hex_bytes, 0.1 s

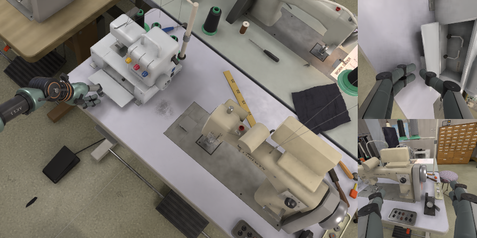R 467 852 -19, 44 30 85, 88 4 -47, 126, tips 0 -75 146, 12 74 147, -12 74 147. L -121 1084 571, 56 76 35, 64 -65 41, 7, tips 0 13 146, 12 -11 146, -12 -11 146. Camera 1860, 14 90 42, 99 -15 0

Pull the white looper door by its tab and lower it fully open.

8008008008008008000008008008008008008008008008007E88057827C9806804D5280085A8008007A87FF8007A17FF
